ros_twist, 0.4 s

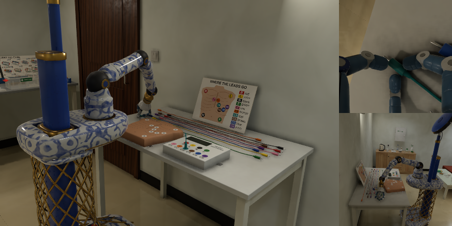R 601 319 8, 8 56 -82, -10 -82 -57, 24, tips 0 -20 132, 17 10 133, -17 9 133. Base. Camera -717 -1221 614, 70 66 -28, 69 -72 3

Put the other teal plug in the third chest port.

twist: {linear: {x: -0.001, y: 0.002, z: -0.010}, angular: {x: 0.01, y: 0.01, z: 0.19}}
gripper: {position: 0.010}
thumb: {thumb_x: 0.000, thumb_y: 0.019, thumb_z: 0.000}
index: {index_x: -0.020, index_y: -0.012, index_z: 0.000}
middle: {middle_x: 0.017, middle_y: -0.010, middle_z: 0.001}
cmd_vel: {linear: {x: 0.000, y: 0.000}, angular: {z: 0.000}}
